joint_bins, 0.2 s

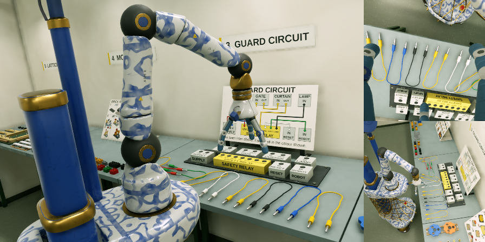R joints 7 2 -6 121 0 57 -102, 389 -71 998, 0 0 -100, 0 100 0, 142, tips 0 -82 147, 71 41 147, -71 41 147. Torso joints 499. Base. Camera -256 -757 1322, 50 83 -24, 83 -54 -12

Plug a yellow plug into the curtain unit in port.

128 127 128 129 128 128 127 255 128 128 128 128 128 128 128 128 128 128 141 141 143
